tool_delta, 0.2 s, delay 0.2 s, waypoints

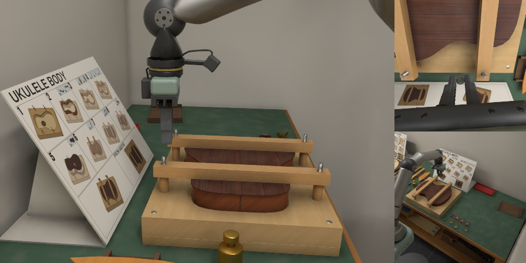R -56 249 744, 0 100 0, 1 0 -100, 15. Base. Camera 398, 0 31 95, 100 -1 0

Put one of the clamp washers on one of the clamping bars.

R501500500500500501494 B500552499
